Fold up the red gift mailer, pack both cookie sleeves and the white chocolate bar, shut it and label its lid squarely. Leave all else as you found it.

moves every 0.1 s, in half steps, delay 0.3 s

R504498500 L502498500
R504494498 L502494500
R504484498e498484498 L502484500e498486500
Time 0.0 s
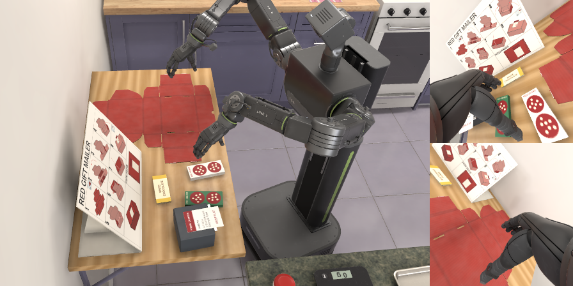C546 R483747578500600500410500456080t513490603i518589604m503590605r489590602l476588586e545696652 L509762494500600500590500544081t513510603i518411604m503410605r489410602l476412586e588705455

R502468498e498468498 L504468498e498470500
R502448500e498452498 L504450498e500454500
R504434500e500442496 L504434498e502444500
R504432500e500440498 L504432500e500442500
R504432500e498438496 L504432500e500440500
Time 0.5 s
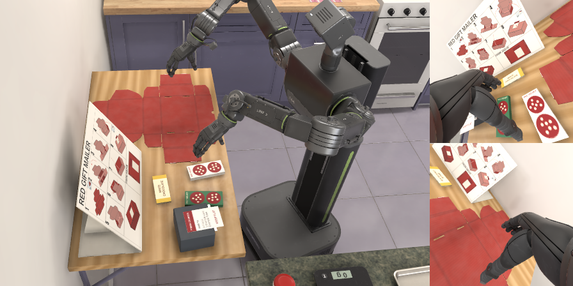C546 R483745578500600500410500456080t513490603i518589604m503590605r489590602l476588586e545694652 L509760494500600500590500544081t513510603i518411604m503410605r489410602l476412586e588703456

R502436500e498438498 L502438500e498440500
R502436498e498438498 L502438498e498440500
R502440498e496438498 L502440498e498442500
R504438498e498438498 L502438498e498440500
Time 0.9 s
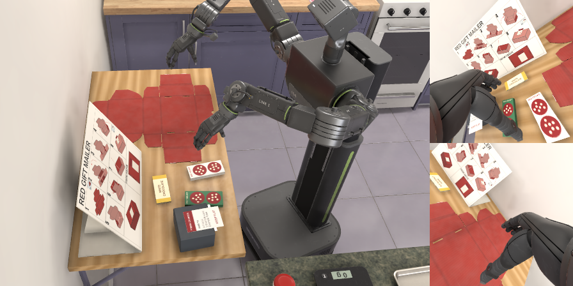C546 R484736578500600500410500456080t513490603i518589604m503590605r489590602l476588586e545686652 L510750494500600500590500544081t513510603i518411604m503410605r489410602l476412586e588694456

R504438500e498438498 L504438498e498440500
R504436500e498438498 L504438500e498440500
R502442500e496440498 L504444500e498442500
R502456498e494446497 L502456500e496450500
